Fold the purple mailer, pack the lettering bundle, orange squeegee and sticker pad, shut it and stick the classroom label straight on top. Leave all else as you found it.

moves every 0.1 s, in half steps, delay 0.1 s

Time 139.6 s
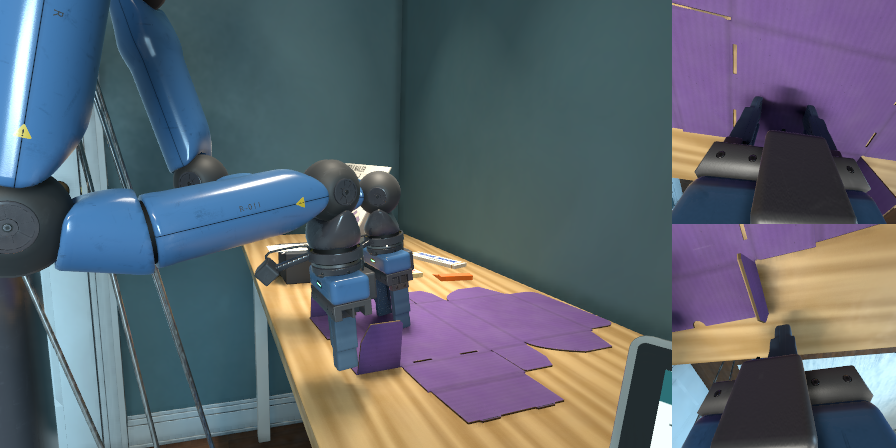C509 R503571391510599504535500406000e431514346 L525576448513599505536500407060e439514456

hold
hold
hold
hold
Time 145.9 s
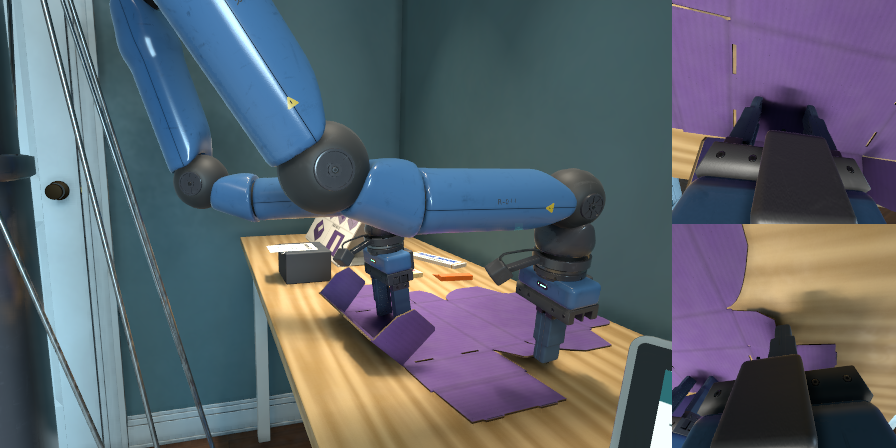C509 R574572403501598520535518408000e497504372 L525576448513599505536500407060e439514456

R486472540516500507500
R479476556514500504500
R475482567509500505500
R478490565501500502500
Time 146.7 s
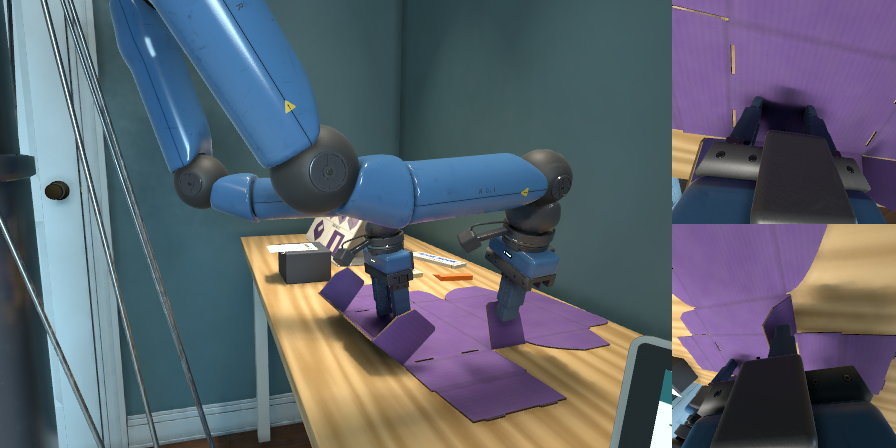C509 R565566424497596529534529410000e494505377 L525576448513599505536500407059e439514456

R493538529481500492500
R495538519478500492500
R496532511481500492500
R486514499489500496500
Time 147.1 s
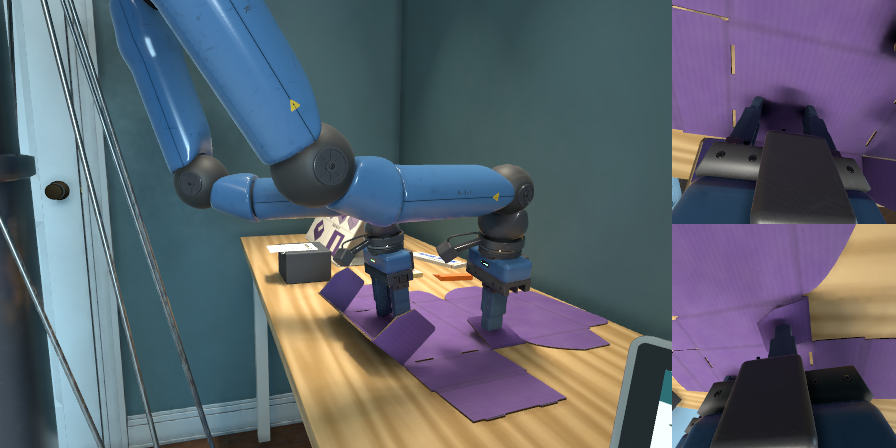C509 R563573431502599515535514407000e493504383 L525576448513599505536500407059e439514456

R473498489497500497500
R458490483
R449486482500500497500 L498514501
R456488484500500497500 L498494504
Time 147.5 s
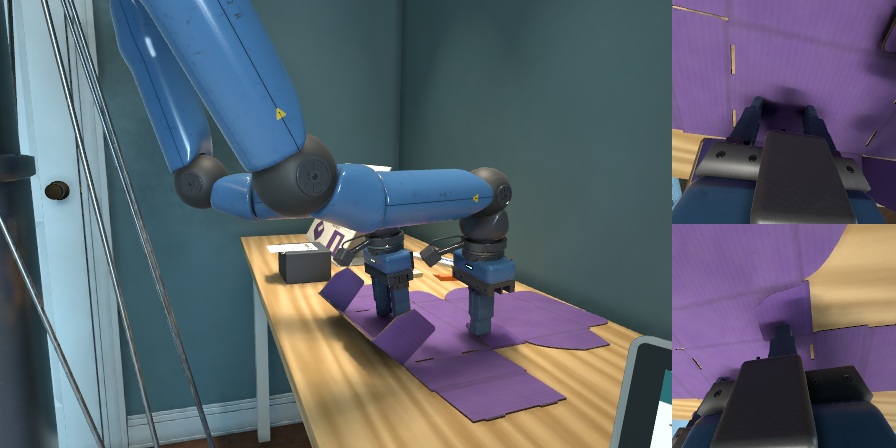C509 R557574429505599511536508407000e487508381 L525576448513599505536500407059e439514456

R469492487502500499500 L500472513
R484494493 L514466545498502501500
R493498498 L522480580
L524492599497500503500
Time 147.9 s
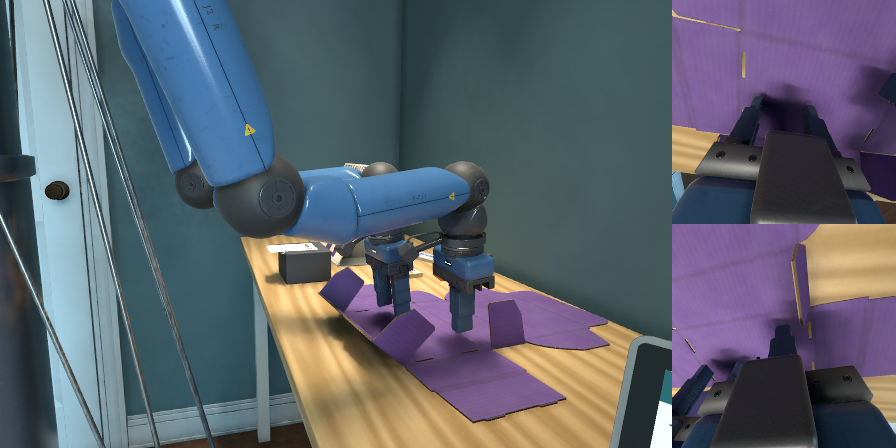C509 R550571426507599511536508407000e478512377 L526572452512599504535500406060e439514457

R496500501 L527498602498500504500
R484500506497500497500 L527500602498500504500
R468500508495502494500 L527498602
R456500510492500494500 L527496602500500503500
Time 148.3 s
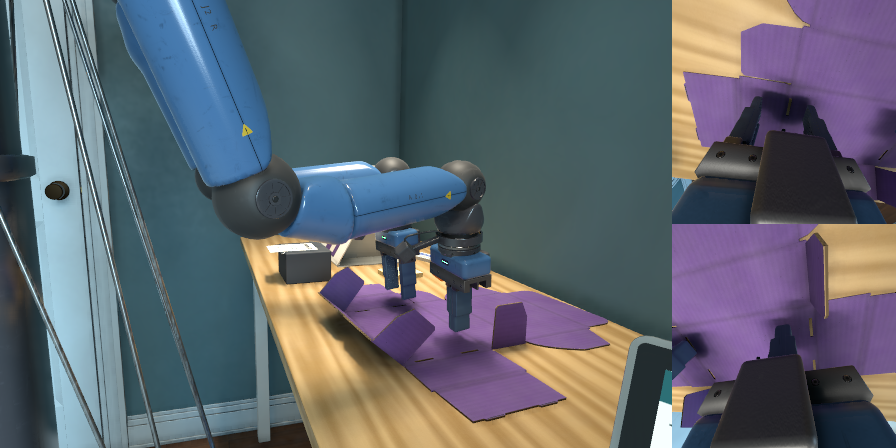C509 R548571427508599511536507407000e477512376 L532571474509600502535499406060e447511464

R454498510492500494500 L525498596500500503500
R465508508495500494500 L517510571498500501500
R481518505496500495500 L510520544
L505514519
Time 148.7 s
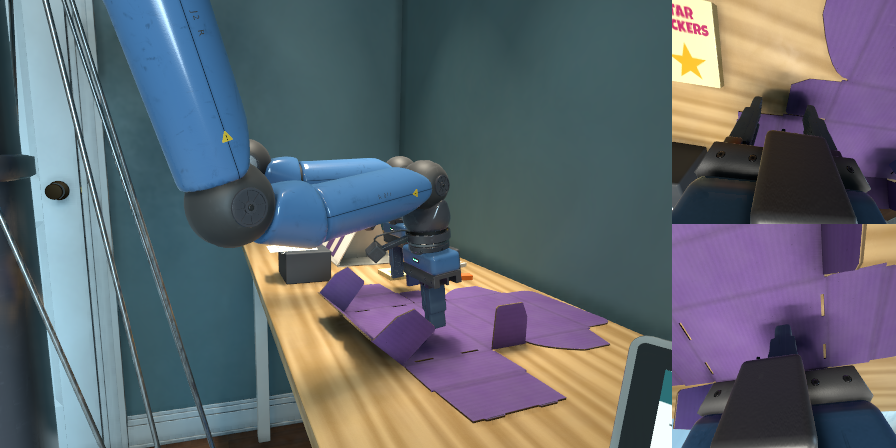C509 R540571429512599506535501406000e470514375 L537571493508600501535498406060e456506472

R499504498
hold
hold
R498500501
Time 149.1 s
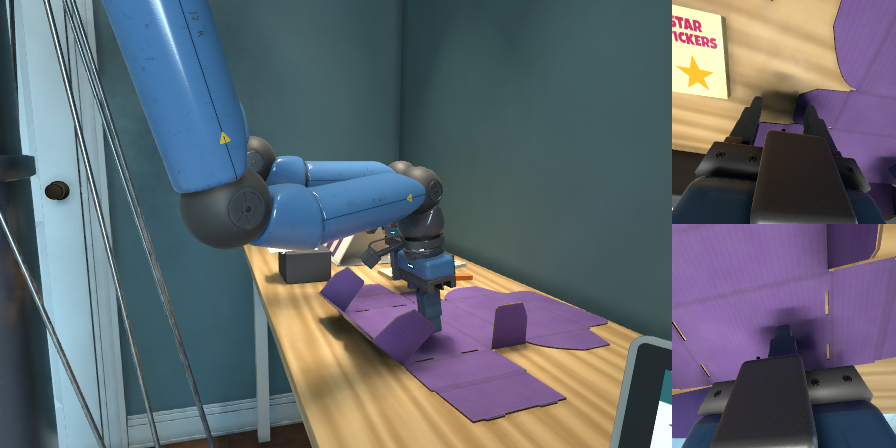C509 R539574429514599505535499406000e469515375 L538573497508600501535498406060e457505473

hold
R498498501
R496496501
hold
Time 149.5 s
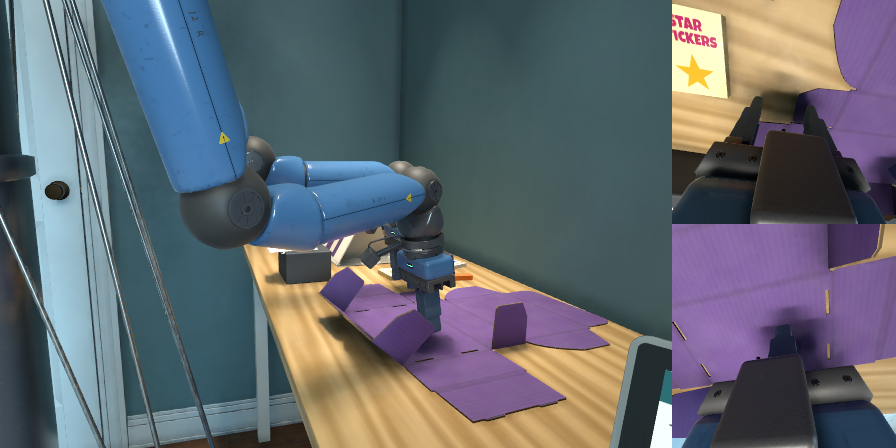C509 R538573429514599505535499406000e469515375 L538573497508600501535498406060e457505473

hold
hold
R500504503500498500540 L496502501500498500460
R500506503500498500540 L494504502500498500460
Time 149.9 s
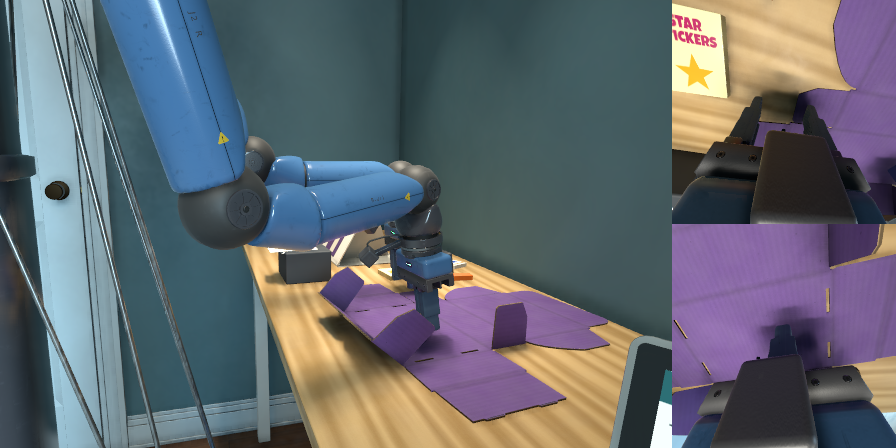C509 R538573429514599505535499406000e469515375 L538573497508600501535498406060e457505473

R500506503500500500540 L495502504500498500460
R500506500500500500540 L498500501500500500460
R500508500500500500540 L500500500500500500460
R499510498500500500537 L500500500500500500471
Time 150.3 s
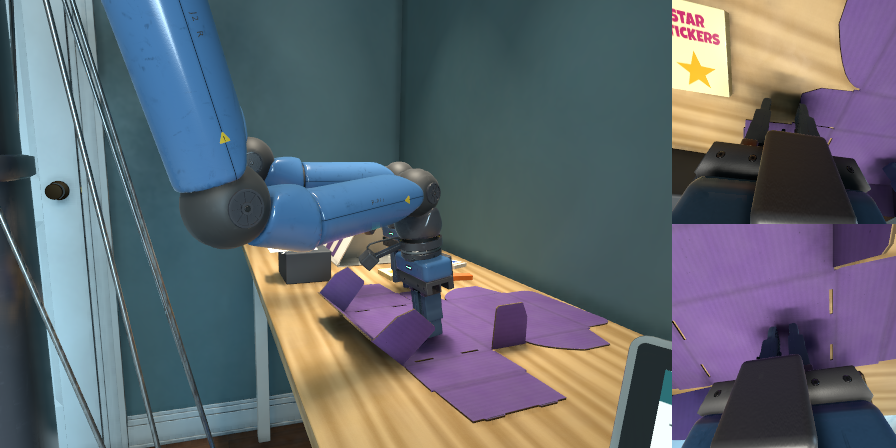C509 R538575430514599505536499407023e469515375 L537574497508600501536498407029e456506473

R500512500
R500514500
R500514500
R500516500 L502504499
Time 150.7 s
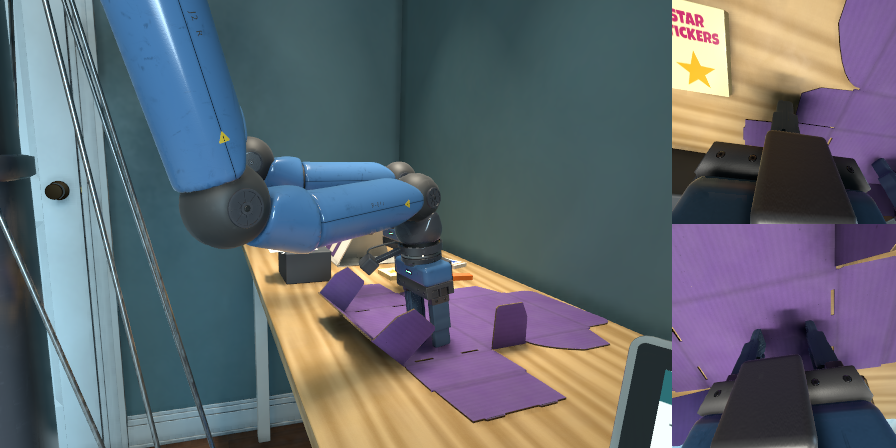C509 R538576430514599505536500407060e469515375 L537574497508600501536498407000e456505473

R500518500498500501500 L503516497
L505528496
L508522491
L510508484
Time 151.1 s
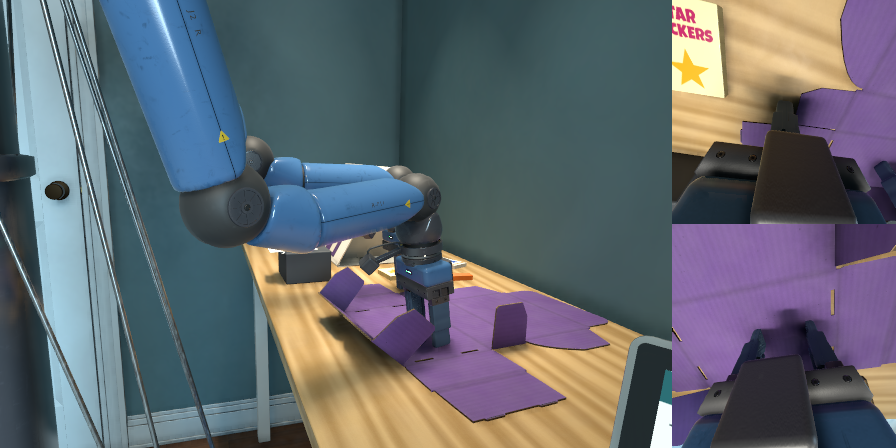C509 R538576430513599505536500407060e470514375 L537577497508600501536498407000e457505473

L510506481
L509504485
L505502491497500500500
L505498493494500499500
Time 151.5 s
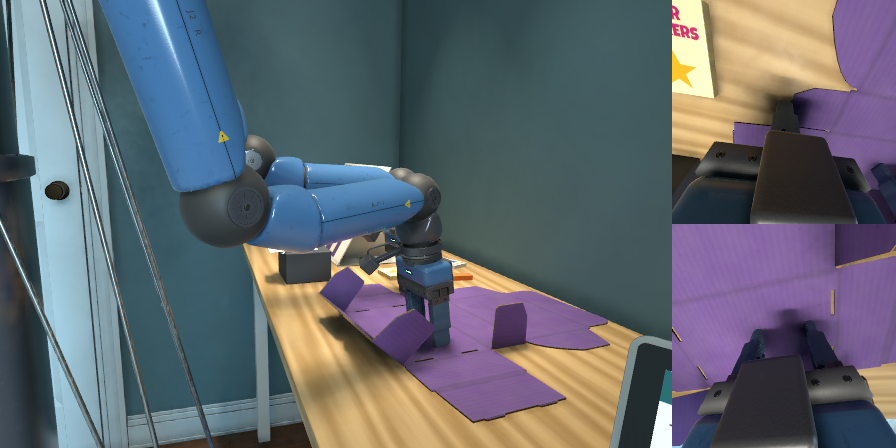C509 R538576430513599505536500407060e470514375 L538577494507600502536499407000e458505472

L505494493489500496500
L505488493485500494500
L505486491483500496500
L505482491482500494500
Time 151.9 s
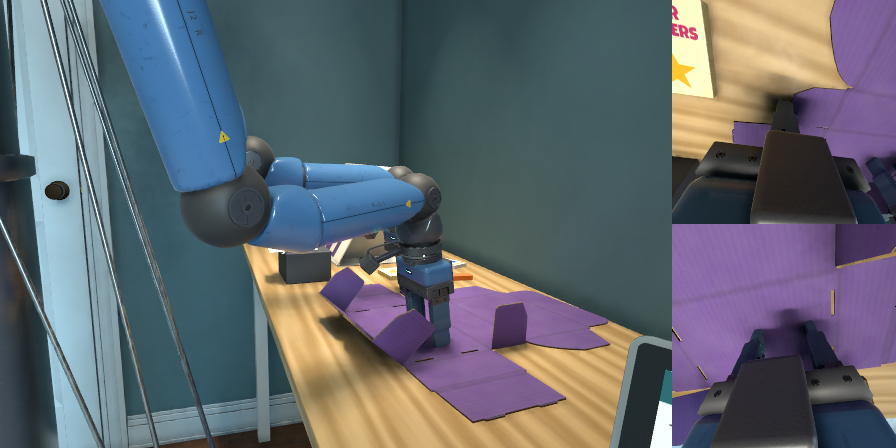C509 R538576430513599505536500407060e470514375 L538576494510599496537493407000e457505473

L507480486477500491500
L509480482474500490500
L511474473478502492500
L517472460482502494500
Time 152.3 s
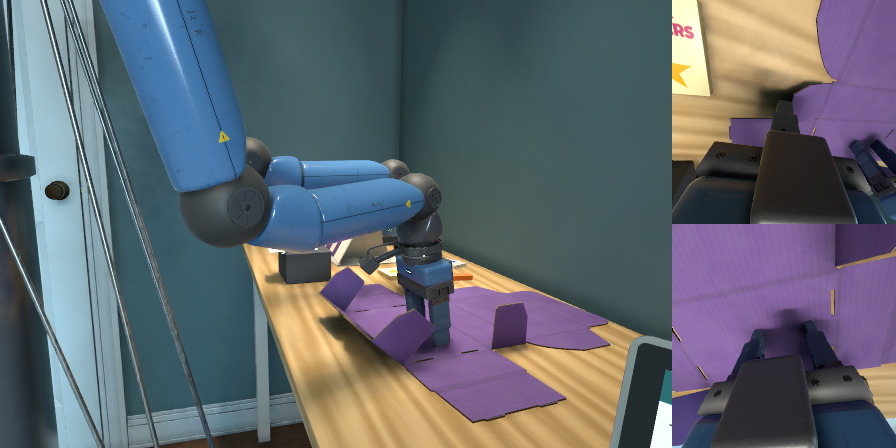C509 R538576430513599505536500407060e470514375 L538571493515597481536477410000e455506476

L523476443486500496500
L529482435490500498500
L529488437497500500500
L525502443504500502500
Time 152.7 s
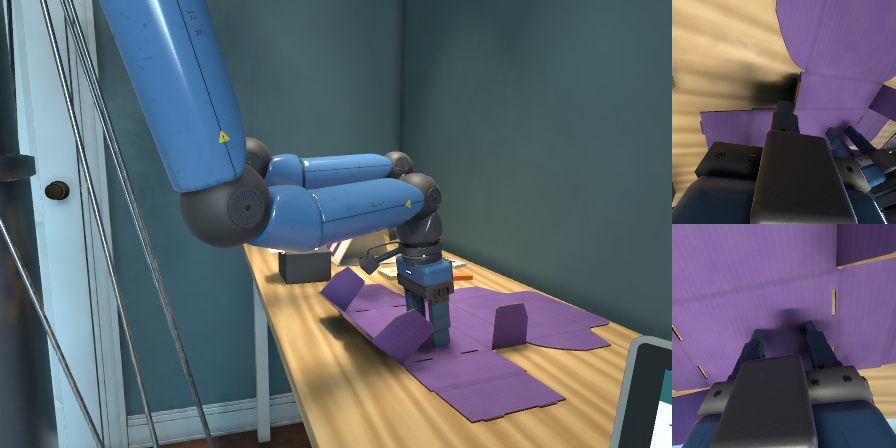C509 R538576430513599505536500407059e470514375 L543565482518594472534467412000e456506474

L522516448510500502500
L520526455512500505500
L516534463516500507500
L514538473519500508500
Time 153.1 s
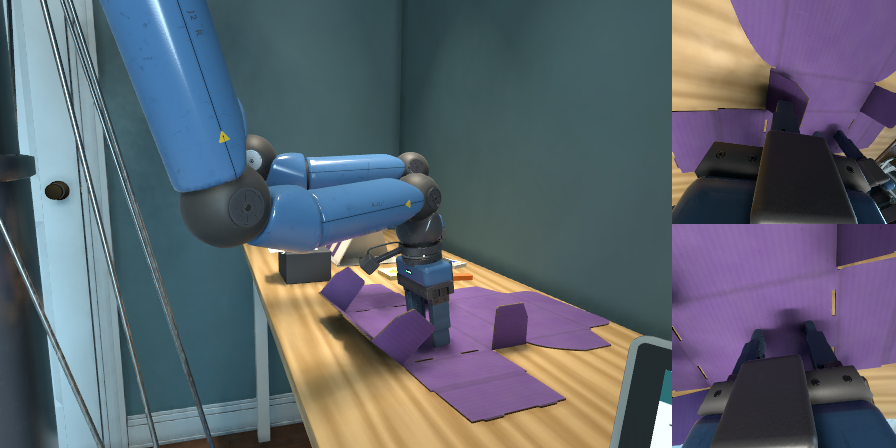C509 R538576430513599505536500407059e470514375 L547567470516596478535474410000e460504469

L510536481519500508500
L511530491519500508500
L530512501512500505500
L549492509
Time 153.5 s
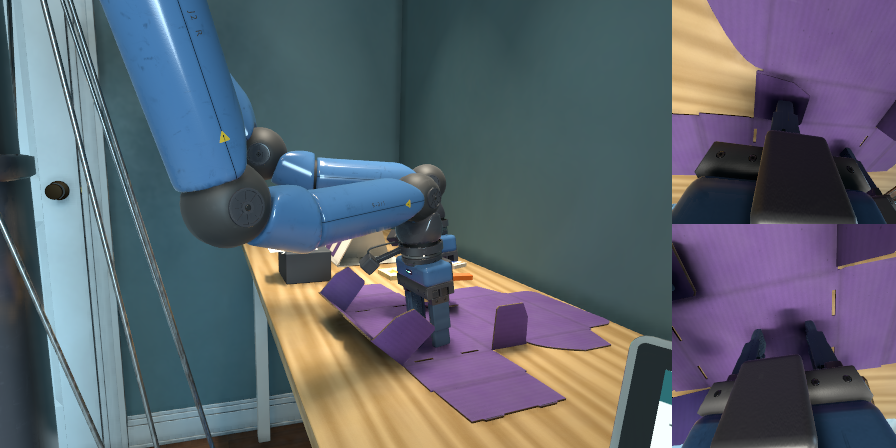C509 R538576430513599505536500407059e470514375 L549575466511599493536490407000e465501464

L561486514503500500500
L561482520
L547478529504500502500
L516478544507498502500
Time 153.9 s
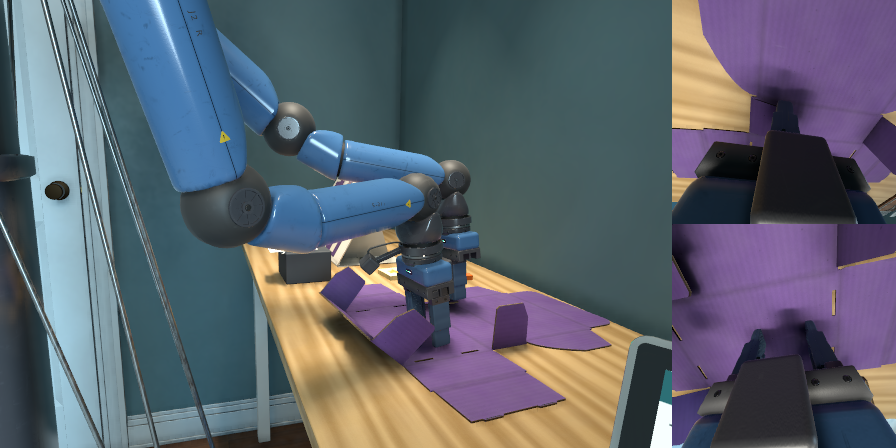C509 R538576430513599505536500407059e470514375 L561572468509599496536493407000e480488465

L489484553507498502500
R499522498 L476494553508500504500
R499524498 L480500542
L491504520
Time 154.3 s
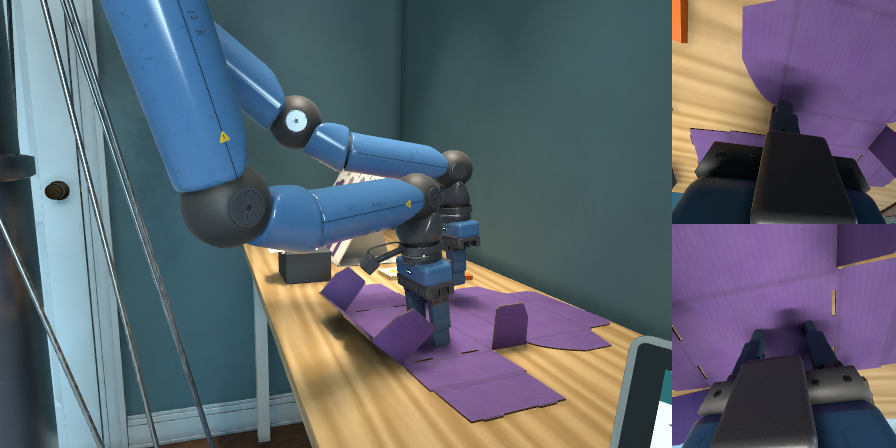C509 R538576430513599505536500407059e470514375 L560568479508600501537499407000e480488468

L499504508501500502500
L504502502
hold
hold
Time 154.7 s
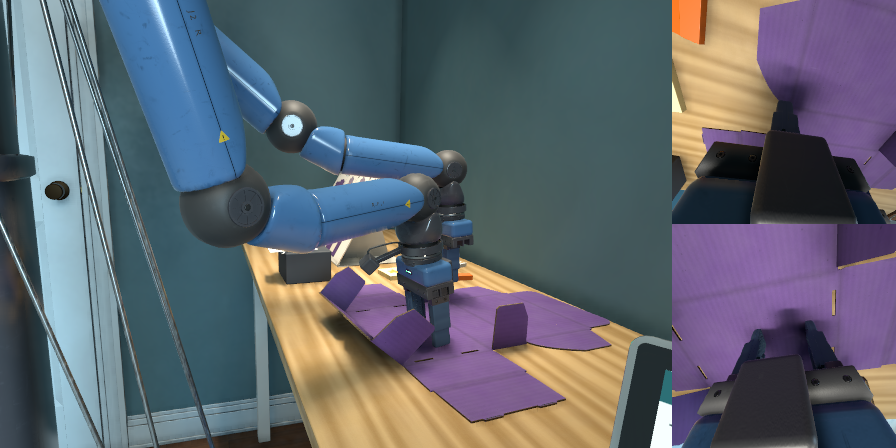C509 R538576430513599505536500407059e470514375 L559568481507600503536500407000e478489469

L499502498
L495502494500502500500
L491496492500502497500
L488486495502502496500
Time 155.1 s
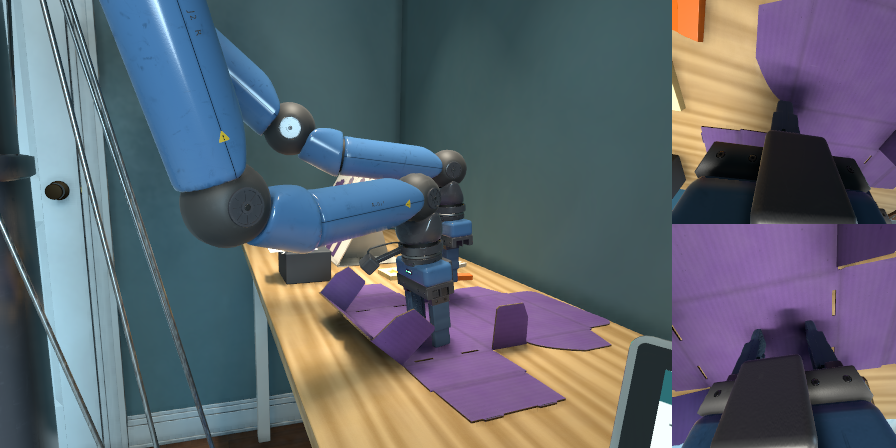C509 R538576430513599505536500407059e470514375 L558568480507600503536500407000e477491469

L481478492504500492500
L473476489504500489500
L462476485504500489500
L454478481504500489500
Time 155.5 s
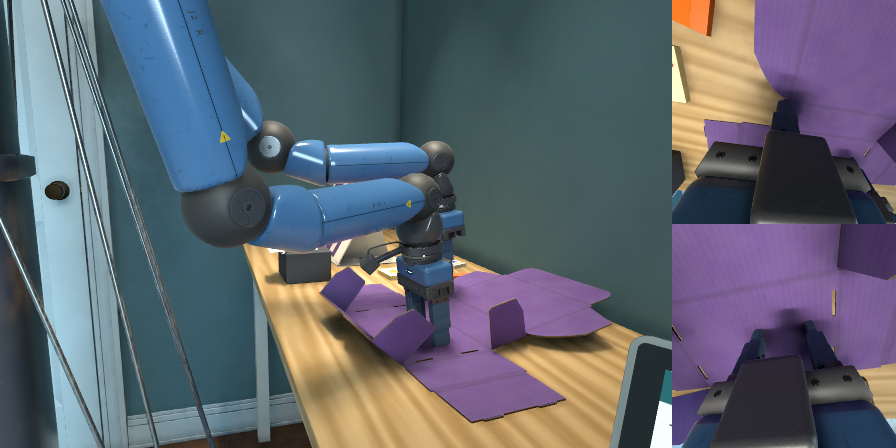C509 R538576430513599505537500407059e470514375 L554562479515599505535500406000e467500466

R502526499 L447486479505500491500
L441492479505500491500
L440502477504500489500
L441512479504500489500
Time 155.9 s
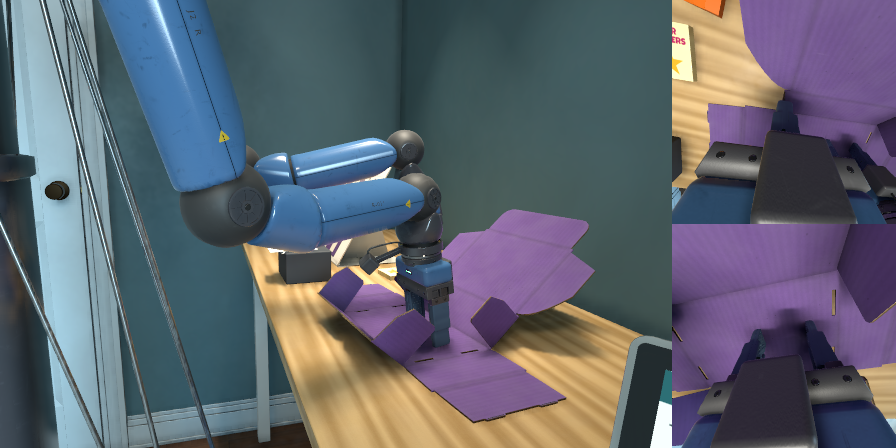C509 R538576430513599505537500407059e470514375 L544556475526596510535500406000e450510463

L450520484504500492500
L463522486502500493500
L481518492502500496500
L493512498
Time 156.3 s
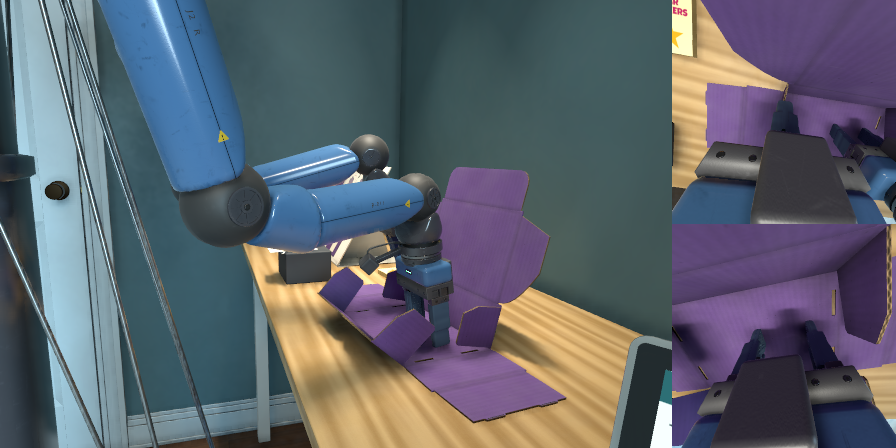C509 R538576430513599505537500407059e470514375 L533557471534593513535500406000e434515461

hold
hold
L488516495
L475526489
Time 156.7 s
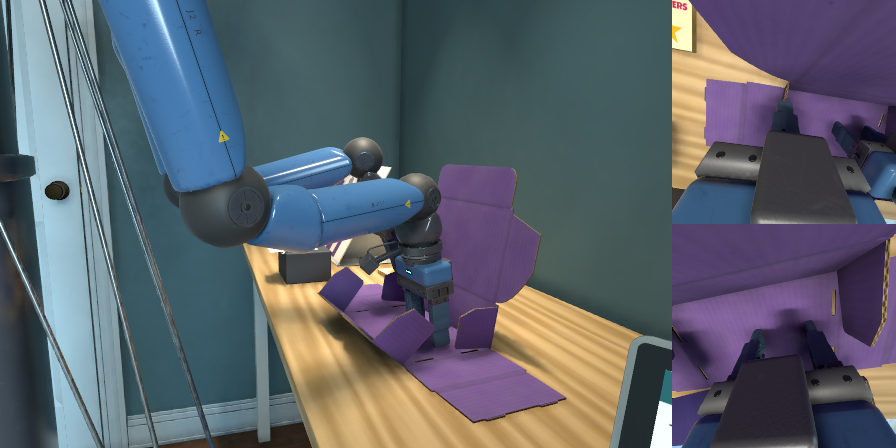C509 R538576430513599505537500407059e470514375 L531558470535593513535500406000e433516461

L481528492
R502520499 L496524498
R502500499 L500522500
R499472498499498498500
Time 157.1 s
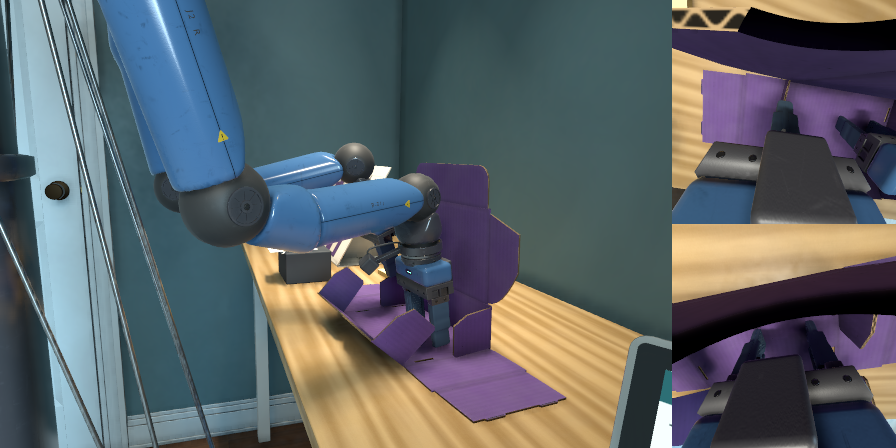C509 R538576430513599505537500407059e470514375 L528560469536592514535500406000e429516460

R488438495497478497500
R474422488496454495500
R465428480495438494500
R461438475495428494500
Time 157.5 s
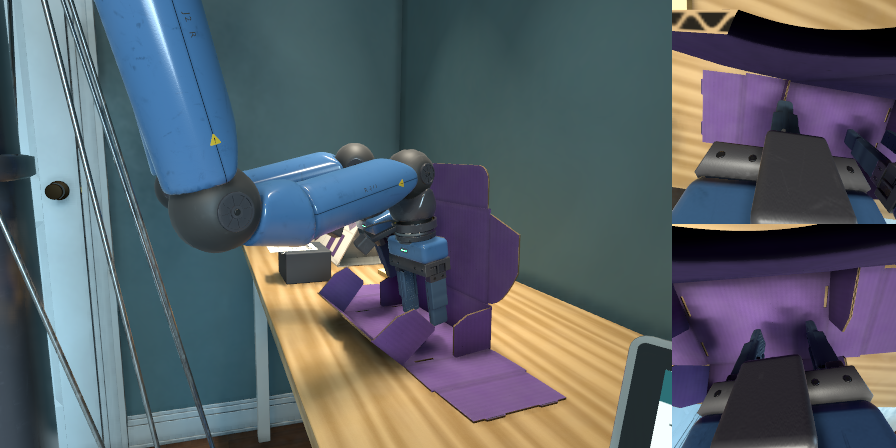C509 R534565428514599506552497415060e466516373 L528560469535593513535500406000e428517460

R468452467492422494500
R480466457491422495500
R491478451491422495500
R497484446491422495500
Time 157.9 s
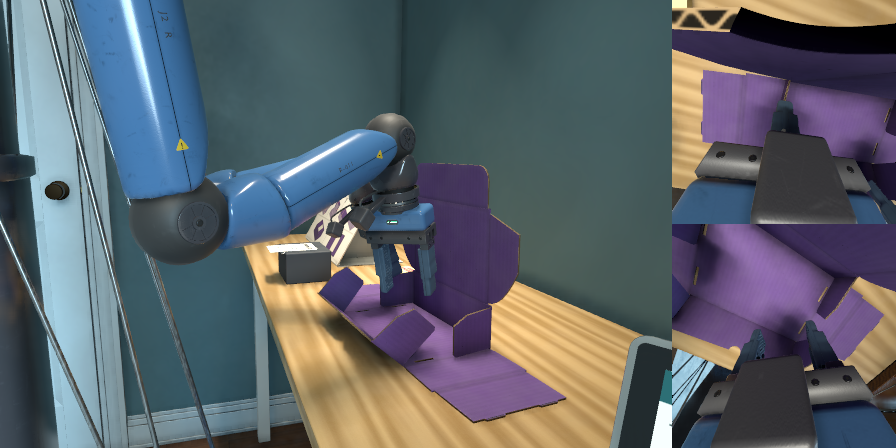C509 R527553421515598509590490457060e459517366 L528560469535593514535500406000e428516460

R500488443488422495500
R500488446488424495500
R500490456491438495500
R500494469493456495500
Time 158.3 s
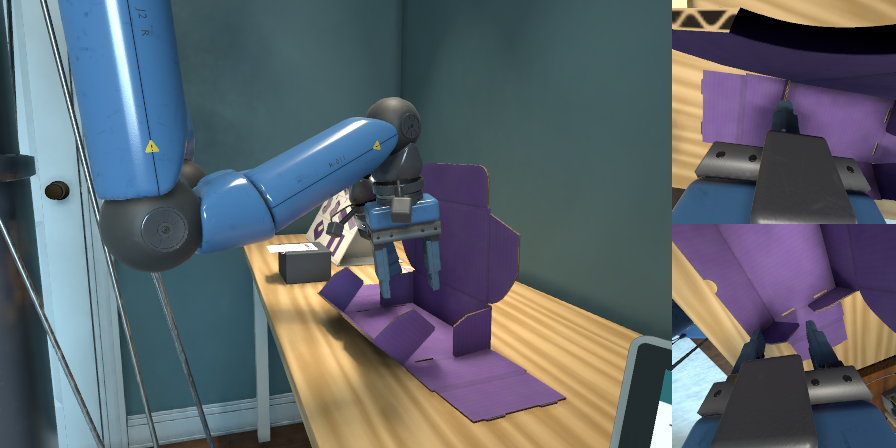C509 R526550408514598511598485515060e455518361 L528560469535593514535500406000e428516460

R502498483496476498500
hold
hold
hold
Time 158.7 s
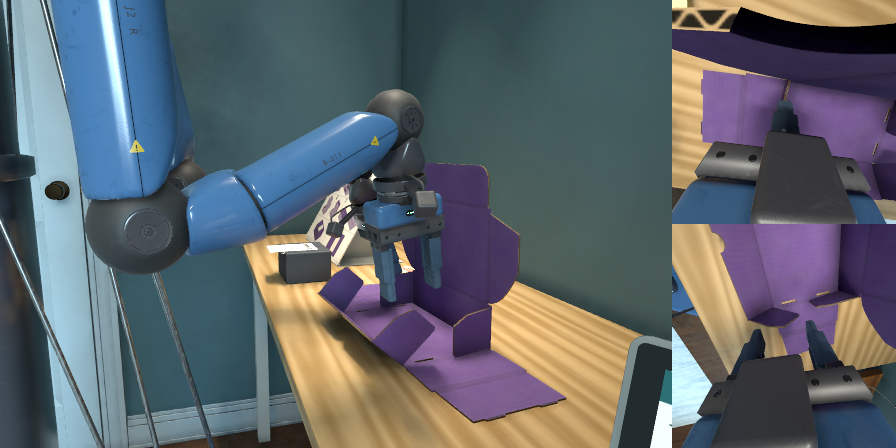C509 R526549404514598511592483535060e453518360 L528560469535593514535500406000e428516460

hold
hold
R506502501
hold
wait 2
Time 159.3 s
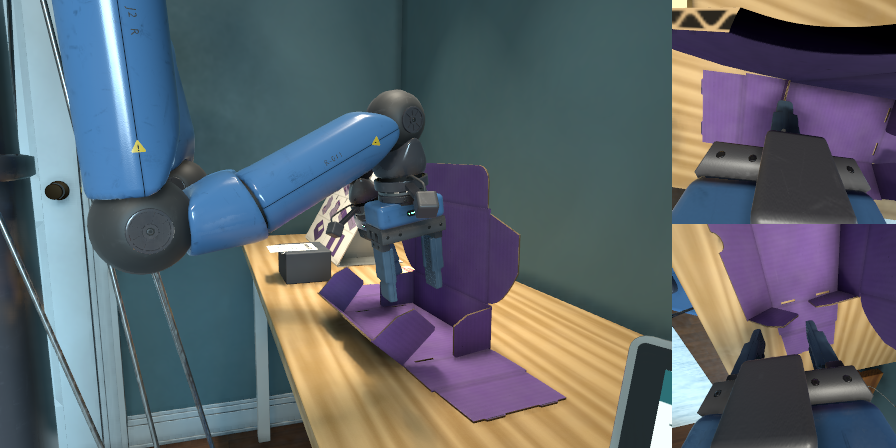C509 R526549404514599510592484535060e453518360 L528560469535593514535500406000e428516460

R504502502500498500514
hold
R503502500
hold
hold
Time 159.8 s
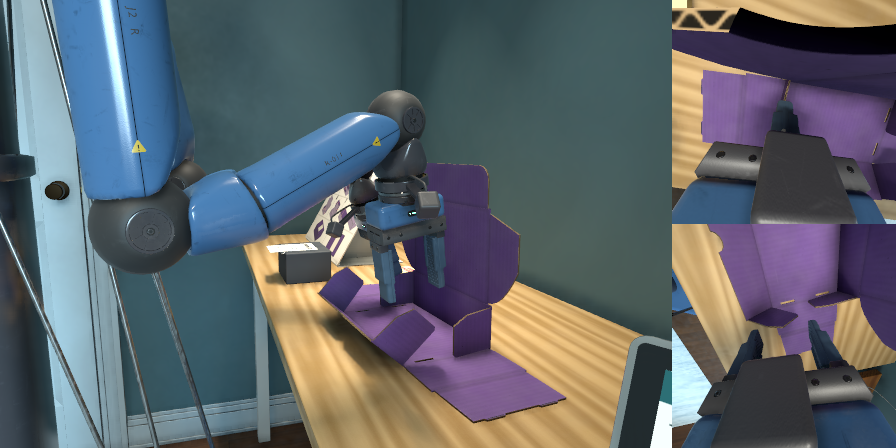C509 R526549404514598511592483536067e453518360 L528560469535593514535500406000e428516460

hold
R503510500
R503526500
R503538500
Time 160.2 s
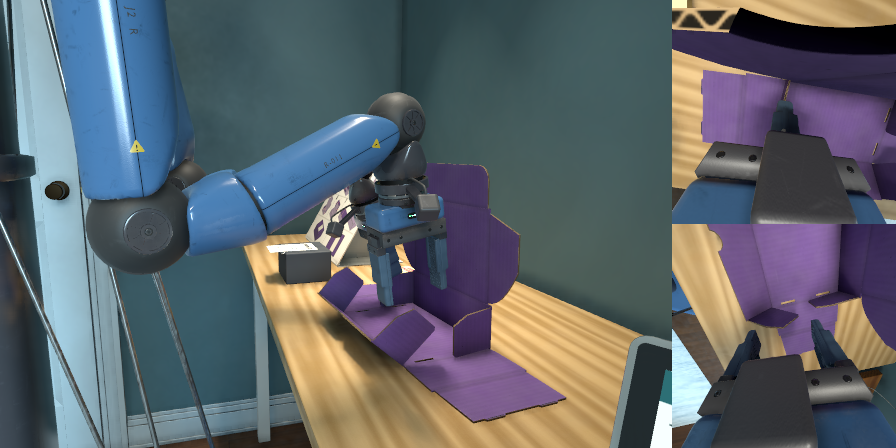C509 R526550404514598511592483536074e453518360 L528560469535593514535500406000e428516460

R501540502
R515530506498500501500
R537512514498500504500
R552502519498500507500
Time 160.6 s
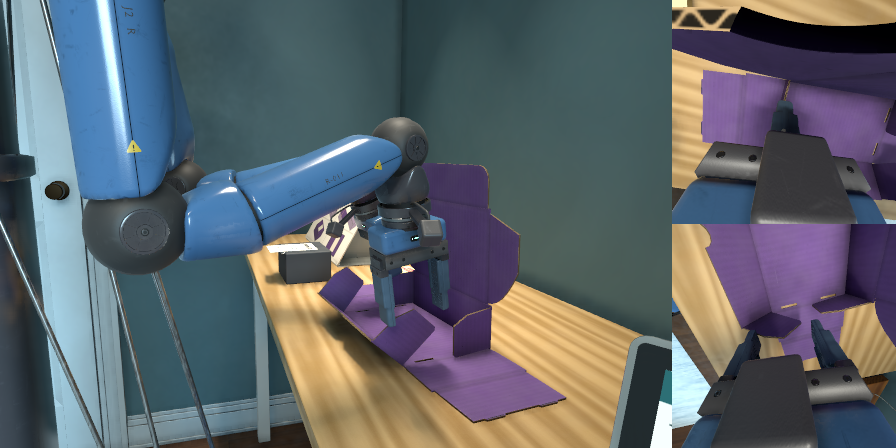C509 R528557404513599510592484536075e452518360 L528560469535593514535500406000e428516460

R556506521496500508500
R551512521496500508500
R545518517498500507500
R531516513498500504500
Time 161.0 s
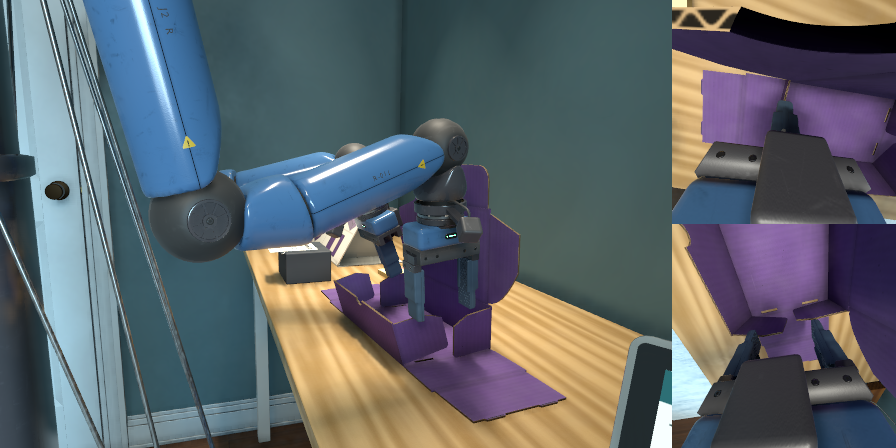C509 R539558409507599508593491536074e465516367 L528560469535593514535500406000e428516460

R515508506
hold
hold
R509510511498500507500
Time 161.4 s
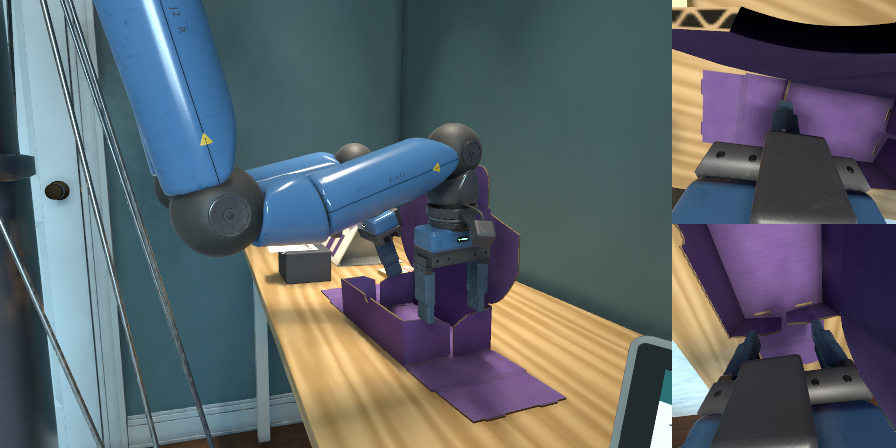C509 R541559410505600507593493536075e469515369 L528560469535593514535500406000e428516460

R512516521496500514500
R506514523495500509500
R499508521
R494508521
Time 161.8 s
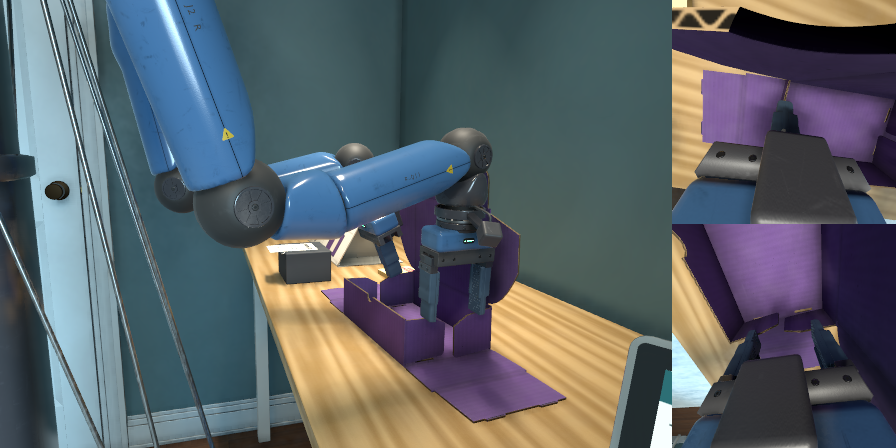C509 R542560413499600504593500536074e475514372 L528560469535593514535500406000e428516460

R495510519
R499518514501498502500
R500524510
R499524508
